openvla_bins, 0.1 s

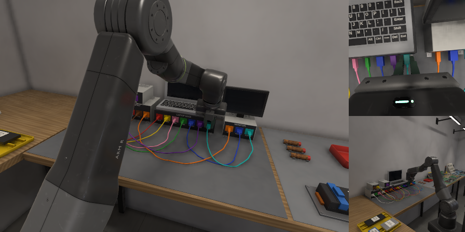R 146 37 791, 5 67 74, 96 17 -22, 16. Base. Camera 392, 6 -91 -40

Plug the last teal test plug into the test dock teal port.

128 128 127 130 129 127 0 128 128 128
